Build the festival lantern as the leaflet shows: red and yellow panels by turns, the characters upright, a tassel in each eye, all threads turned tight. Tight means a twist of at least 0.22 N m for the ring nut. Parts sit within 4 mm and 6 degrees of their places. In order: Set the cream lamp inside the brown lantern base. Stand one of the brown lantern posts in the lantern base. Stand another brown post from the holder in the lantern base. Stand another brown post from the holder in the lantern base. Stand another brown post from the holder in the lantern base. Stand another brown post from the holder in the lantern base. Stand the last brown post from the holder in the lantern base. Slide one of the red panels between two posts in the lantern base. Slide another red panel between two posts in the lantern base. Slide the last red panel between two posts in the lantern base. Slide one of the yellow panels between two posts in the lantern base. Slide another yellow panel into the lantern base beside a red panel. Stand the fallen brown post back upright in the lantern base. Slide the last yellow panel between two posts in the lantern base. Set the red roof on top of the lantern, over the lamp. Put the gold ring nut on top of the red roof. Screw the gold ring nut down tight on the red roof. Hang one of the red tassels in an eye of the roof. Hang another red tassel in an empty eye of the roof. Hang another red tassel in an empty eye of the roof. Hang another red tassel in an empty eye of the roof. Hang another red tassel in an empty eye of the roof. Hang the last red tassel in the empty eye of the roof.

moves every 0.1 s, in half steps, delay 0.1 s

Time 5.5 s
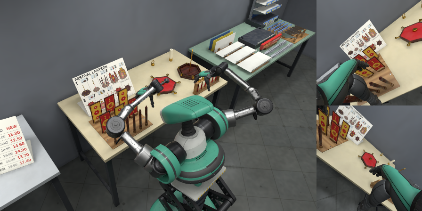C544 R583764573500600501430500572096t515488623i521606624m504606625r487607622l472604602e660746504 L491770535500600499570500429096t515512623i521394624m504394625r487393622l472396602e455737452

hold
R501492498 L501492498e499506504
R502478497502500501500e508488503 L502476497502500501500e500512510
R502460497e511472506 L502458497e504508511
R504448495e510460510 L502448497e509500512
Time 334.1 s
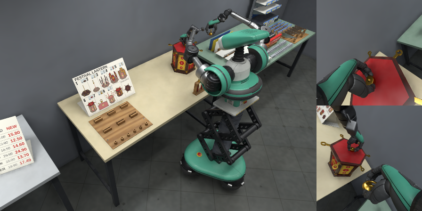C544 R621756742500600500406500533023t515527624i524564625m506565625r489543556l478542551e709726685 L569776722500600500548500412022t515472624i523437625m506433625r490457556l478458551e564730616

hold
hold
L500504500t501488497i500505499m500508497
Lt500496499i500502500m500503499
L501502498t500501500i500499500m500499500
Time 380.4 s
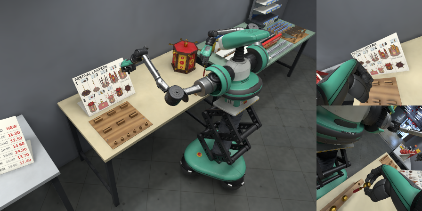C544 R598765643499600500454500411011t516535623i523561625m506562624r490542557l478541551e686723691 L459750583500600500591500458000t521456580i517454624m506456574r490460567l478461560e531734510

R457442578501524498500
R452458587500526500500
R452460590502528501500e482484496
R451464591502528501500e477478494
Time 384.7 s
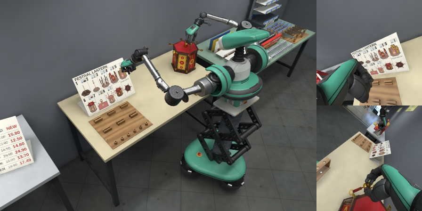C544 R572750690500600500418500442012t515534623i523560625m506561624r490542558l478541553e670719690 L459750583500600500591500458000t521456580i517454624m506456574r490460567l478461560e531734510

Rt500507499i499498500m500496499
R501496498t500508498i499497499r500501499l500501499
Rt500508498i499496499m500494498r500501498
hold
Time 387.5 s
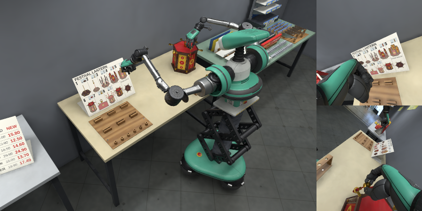C544 R574759689500600500418500442010t515535624i524560625m506562625r490543556l478541551e674722691 L459750583500600500591500458000t521456580i517454624m506456574r490460567l478461560e531734510

R506580499
R507582501t501506498i499498499m500497499
R498540503t501505499i499498499m500499500
R498506503t500502499i500499499m500501500
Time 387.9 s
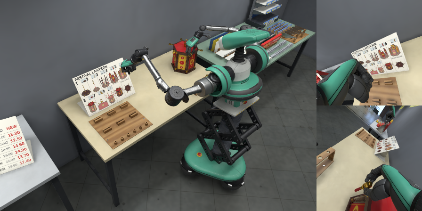C544 R575777689500600500418500442015t515532625i524562625m506562625r490543556l478541551e675728692 L459750583500600500591500458000t521456580i517454624m506456574r490460567l478461560e531734510

R501496498t500501500i500499500m500501500
Rt500500499i499500500m500502500
Ri499501500m500502500
Rt500495500i500505500m500506500r500499501l500499501
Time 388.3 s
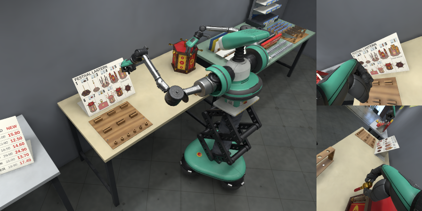C544 R575777689500600500418500442017t515531625i524563626m506564625r490543556l478541551e675729692 L460750583500600500591500458000t521456580i517454624m506456574r490460567l478461560e531734510

Rt500493500i500506500m500506500r500498503l501499504
Rt500495500m500504500r500499503l500499503
Ri500502500m501500500r500499506l501498503
Rr500499505l501499504
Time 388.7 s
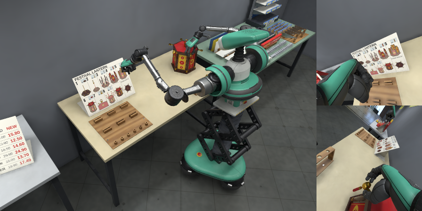C544 R575777690500600500418500442029t515525624i524569626m506570625r490541560l478540555e675729692 L459750583500600500591500458000t521456580i517454624m506456574r490460567l478461560e531734510

Rm500499500r500499505l501499504
Rr500500502l500500503
R500498500r500500502
R501494498t500499500m500501500
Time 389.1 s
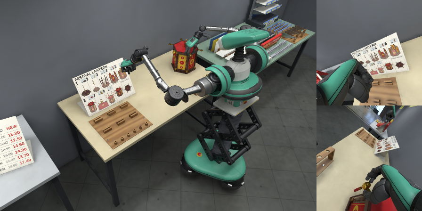C544 R575777690500600500418500442029t515525624i524569626m506569625r490540565l479539559e675729692 L459750583500600500591500458000t521456580i517454624m506456574r490460567l478461560e531734510

R507476491500496500500
R517464478500490500500
R537480453500480500500
R556508429500472500500e538498500
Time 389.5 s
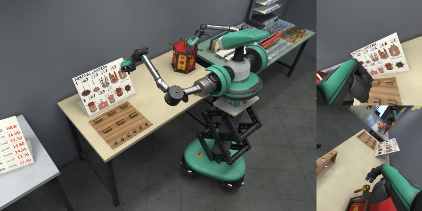C544 R577772686500600500421500438030t515524624i524569626m506569625r490540566l478539559e677727692 L459750583500600500591500458000t521456580i517454624m506456574r490460567l478461560e531734510

R567524418498466499500
R570524415498464499500
R570528415498464499500
R567530415498464499500e537514498
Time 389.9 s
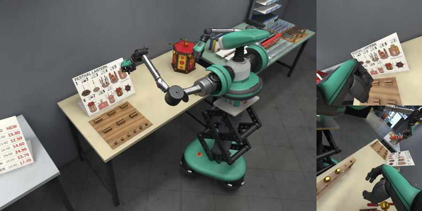C544 R589776671500600500436500423030t515524624i524569626m506570625r490540566l478539559e686729692 L460750583500600500591500458000t521456580i517454624m506456574r490460567l478461560e531734510

R568534416498464499500e528508497
R563538423498466499500
R549540442498474499500
R532542459498482499500
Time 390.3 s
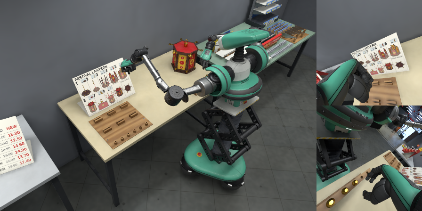C544 R603783654500600501458501409030t515524624i524569626m506570625r490540566l478539559e692731691 L459750583500600500591500458000t521456580i517454624m506456574r490460567l478461560e531734510

R515530481
R504516495500496500500
R500506500
hold
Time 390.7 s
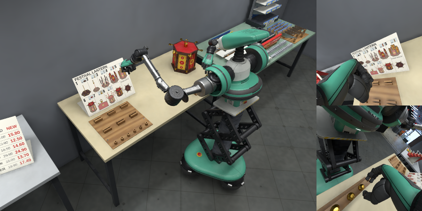C544 R607790649500600501466501406030t515524624i524569626m506570625r490540566l478539559e693734691 L459750583500600500591500458000t521456580i517454624m506456574r490460567l478461560e531734510

hold
hold
R502518501
R504536501t500503500i500496500m500498500
R504542501t500508500i500491500m500492500
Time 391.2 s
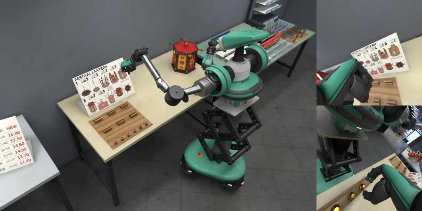C544 R607792649500600501466501406030t515524624i524569626m506569625r490540566l478539559e693735691 L459750583500600500591500458000t521456580i517454624m506456574r490460567l478461560e531734510

R502538501t500511500i500494500m500489500e502508501
R500522500t500504500i500493500m500495500
R500508500t500504500m500501500
Rt500502499i499498499m500498499
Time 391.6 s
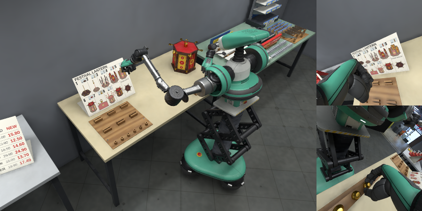C544 R607799649500600500466500406014t515533624i524560626m506562626r490540566l478539559e693737691 L459750583500600500591500458000t521456580i517454624m506456574r490460567l478461560e531734510

R502500501t501506498i499497498m500496498r500500498l500500499
Rm500496499r500500497l501500497
Rm500495499
R502494501t501506498i499496499m500494498r500500497l501501497
R502466501i499497499r500500497
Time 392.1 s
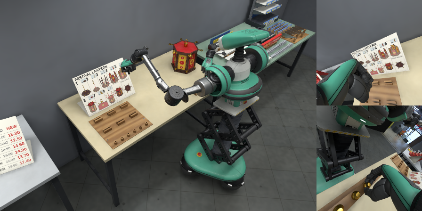C544 R607799649500600500466500406011t515534624i524559625m506562625r490540564l479539557e693737691 L459750583500600500591500458000t521456580i517454624m506456574r490460567l478461560e531734510

R502432501t500507498l500500498
R500404500t500505499r500500497l500500498e507468498
R500390500l500500498e505458497
R500386500t500507498r500501497l500501498e501456496
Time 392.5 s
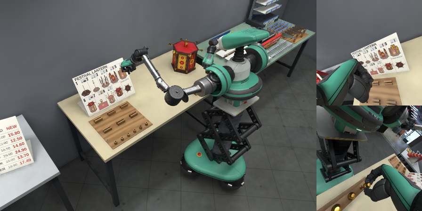C544 R607787649500600500466500406011t515534624i523559625m506562625r491540560l479540554e694733691 L459750583500600500591500458000t521456580i517454624m506456574r490460567l478461560e531734510

R499390502498502499500t500509497l500501498
R500410510498510499500t500510497i500497499m500494498r499501498
R498434522500522500500l500501499
R498456532501532498500r499501499
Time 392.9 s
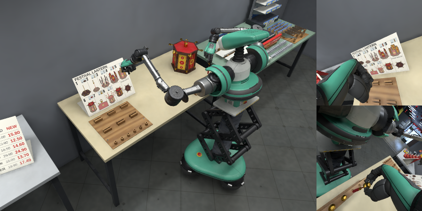C544 R607764650500600500463500407011t515534624i524559625m507561625r490541557l479541552e694726690 L459750583500600500591500458000t521456580i517454624m506456574r490460567l478461560e531734510

R496468538500536500500
R495474542500538500500t500505499i499498500m499495498r500502499
R497478543500538500500e529492489
R495480545500538500500r500501500e526490490
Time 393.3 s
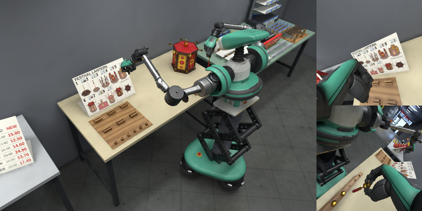C544 R607757657500600500444500417011t515534624i524559625m507561625r490542556l478541551e700724688 L459750583500600500591500458000t521456580i517454624m506456574r490460567l478461560e531734510

R495482545500540500500
R495484545500540500500
R496484548501538498500
R496484548501538498500
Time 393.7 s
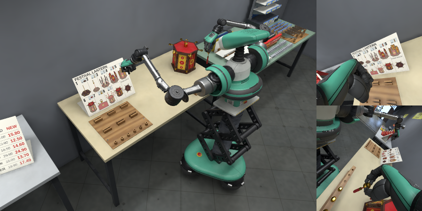C544 R606752667500600500420500440011t515534624i524559625m506561625r490543556l478541551e705723686 L459750583500600500591500458000t521456580i517454624m506456574r490460567l478461560e531734510

R496484548500538500500
R497486546502538501500
R497486546502538501500
R494486546500538500500
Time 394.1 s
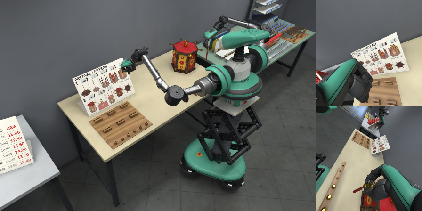C544 R605749677500600500407500464011t515534624i524559625m506561625r490543556l478541551e708723685 L459750583500600500591500458000t521456580i517454624m506456574r490460567l478461560e531734510

R494486546500538500500
R494488546501538498500e507488495
R496488548501540498500
R496486548501540498500
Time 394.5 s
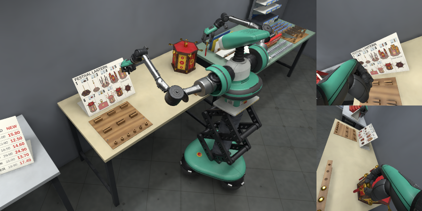C544 R604746687500600499400500492011t515534624i524559625m506561625r490543556l478541551e708722684 L459750583500600500591500458000t521456580i517454624m506456574r490460567l478461560e531734510

R496486548502538501500
R496488548502538501500
R496490548500538500500
R496492548501538498500
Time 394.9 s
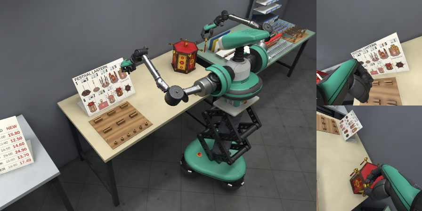C544 R603744698500600500402500521011t515534624i524559625m506561625r490543556l478541551e708720684 L459750583500600500591500458000t521456580i517454624m506456574r490460567l478461560e531734510

R494496549501538498500
R496500548501538498500e487484500
R497502546502538501500
R496508540502534501500t500507498i500498499m500494497
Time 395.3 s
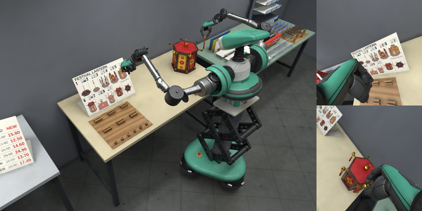C544 R602743708501600499412501547011t515534624i524559625m506561625r490543556l478541551e705717685 L459750583500600500591500458000t521456580i517454624m506456574r490460567l478461560e531734510

R496514530500526500500t499506498i500499499m500495497
R499514517
R501512506501504498500
hold
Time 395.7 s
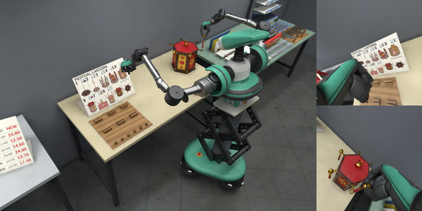C544 R602745715500600499422500563011t514534624i524559625m506561625r490543556l478541551e703717685 L459750583500600500591500458000t521456580i517454624m506456574r490460567l478461560e531734510

hold
hold
hold
hold
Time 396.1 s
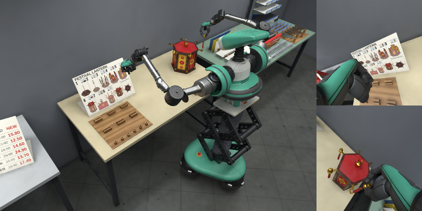C544 R602746715501600500422500563011t514534624i524559625m506562625r490543556l478541551e703717685 L459750583500600500591500458000t521456580i517454624m506456574r490460567l478461560e531734510

R496510499
R490518500
R490516500
R494508501t500504499i500499500m500495498
Rt501505499m500494498
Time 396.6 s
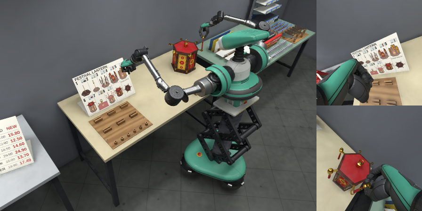C544 R600749715501600500422500563011t514534624i524559625m506562625r490543556l478541551e702717686 L459750583500600500591500458000t521456580i517454624m506456574r490460567l478461560e531734510

hold
hold
Rt500504499m500495498r500499500l500500501
Rt500506498
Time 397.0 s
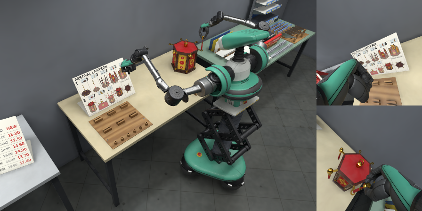C544 R600749715501600500422500563011t515534624i524559625m506561625r490543556l478541551e702718686 L459750583500600500591500458000t521456580i517454624m506456574r490460567l478461560e531734510

hold
Rl501500500
Rm500494498r500501500
hold
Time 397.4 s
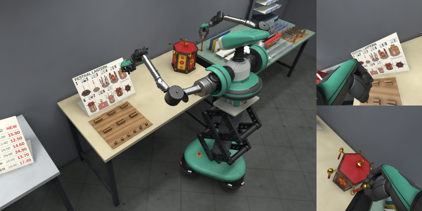C544 R600749715501600500422500563011t515534624i524559625m506561625r490542557l478541552e702718686 L459750583500600500591500458000t521456580i517454624m506456574r490460567l478461560e531734510

R502502501
R503504502
R503508502
R502510501
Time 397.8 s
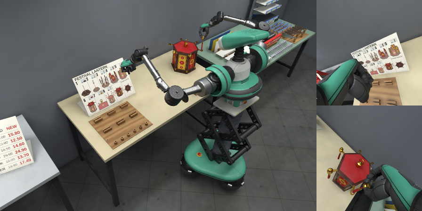C544 R600750715501600500422500563011t515534624i524559625m506561625r490543557l478542552e702718686 L459750583500600500591500458000t521456580i517454624m506456574r490460567l478461560e531734510

R501512498
R501512498
R500508500
hold
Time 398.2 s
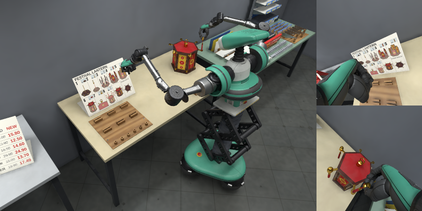C544 R601752715501600500422500563011t515534624i524559625m506561625r490543557l478542552e703719686 L459750583500600500591500458000t521456580i517454624m506456574r490460567l478461560e531734510

hold
hold
R502532497
R502566494
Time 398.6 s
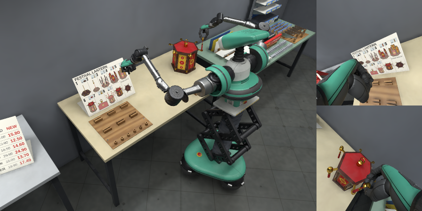C544 R601753715500600500422500563011t515534624i524559625m506561625r490543557l478542552e703719686 L459750583500600500591500458000t521456580i517454624m506456574r490460567l478461560e531734510

R505592494499500502500i499498500m500494497e514526501
R503596492t499505499e513520500
R503578492
R502554494t500504499i500499499m499496498
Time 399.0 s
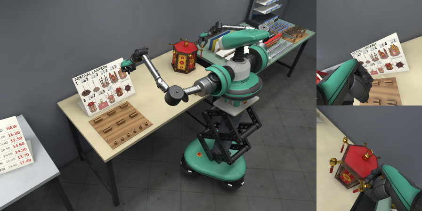C544 R601772714500600500422500563011t514533624i524559625m507561625r490543557l478542552e705723686 L460750583500600500591500458000t521456580i517454624m506456574r490460567l478461560e531734510

R501526498t500502500i501500500m500499500
Rt501500499i500501500m500501500
Rt501500500i500502501m500502501
Rt500499499i500503500m500503500
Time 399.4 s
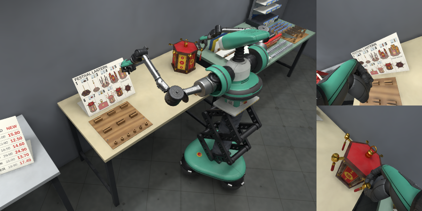C544 R601776713500600500422499563013t515532624i524559625m506561625r490543557l478542552e706725686 L460750583500600500591500458000t521456580i517454624m506456574r490460567l478461560e531734510

Rt500498500i500504500m500504500
Rt500494500i500508500m500507500r500499501l500499501
Rt501493500m500505500r500498503l500498503
Rt501494500r500499503l501498503
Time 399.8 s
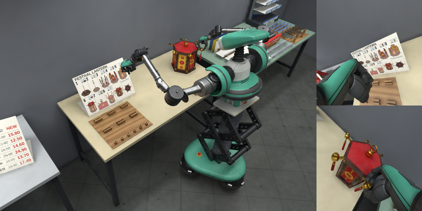C544 R601777713500600500422500563023t515528624i524566625m506567625r490542558l478541552e706726686 L459750583500600500591500458000t521456580i517454624m506456574r490460567l478461560e531734510

Rt500499500r500499506l501499505
Rr500499505
Rr500499505l500500503
Rr500500502l500500502
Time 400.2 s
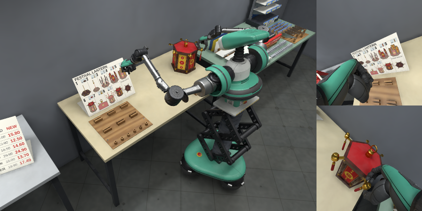C544 R601777714500600500422500563028t515525624i524568626m506568625r490541563l479539557e706726686 L459750583500600500591500458000t521456580i517454624m506456574r490460567l478461560e531734510

Rr500500501
R501494498t500499501i500501500m500501501r500500501
R502474494500498500500
R501454488500492500500t500499500m500501500
R503458477500480500500
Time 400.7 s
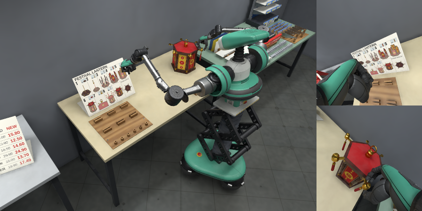C544 R601775713500600500422500562030t515525625i524569626m506569626r490540566l479539559e706725686 L459750583500600500591500458000t521456580i517454624m506456574r490460567l478461560e531734510

R503474467500468500500
R505488461500464500500
R507494459500462500500
R509498459499462502500
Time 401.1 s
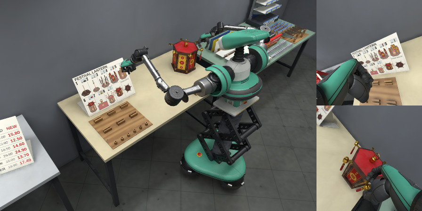C544 R602768707500600500411500546030t515524624i524569626m506570625r490540566l479539559e708725685 L459750583500600500591500458000t521456580i517454624m506456574r490460567l478461560e531734510

R511500457499462502500
R511504457500462500500
R511506457500462500500
R511508460500464500500e509504495
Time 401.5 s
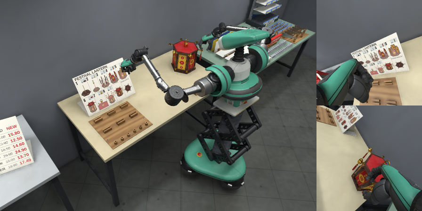C544 R604769698500600501402500519030t515524624i524569626m506570625r490540566l479539559e712727684 L459750583500600500591500458000t521456580i517454624m506456574r490460567l478461560e531734510

R511510460500464500500e507498495
R511510460497462500500e504502498
R512512459497462500500
R513512461500462500500
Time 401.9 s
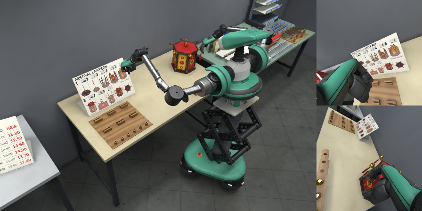C544 R606771689500600500400500492030t515524624i524569626m506570625r490540566l479539559e714728683 L459750583500600500591500458000t521456580i517454624m506456574r490460567l478461560e531734510

R513512461500462500500
R513512461500464500500
R511514460500464500500
R511514460500462500500
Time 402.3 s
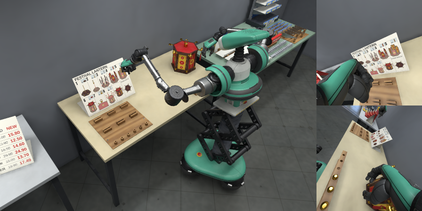C544 R609774681500600501406500465030t515524624i524569626m506570625r490540566l479539559e714730683 L459750583500600500591500458000t521456580i517454624m506456574r490460567l478461560e531734510

R513514461498462499500
R513514461498462499500
R513516461500462500500
R513516461499464502500
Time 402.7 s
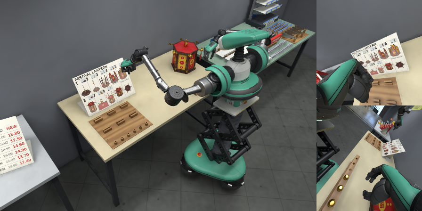C544 R611777673500600500420500441030t515524624i524569626m506570625r490540566l479539559e712731684 L459750583500600500591500458000t521456580i517454624m506456574r490460567l478461560e531734510

R513518461499464502500e485496506
R511518463500462500500
R510520465500462500500
R510524467498464499500
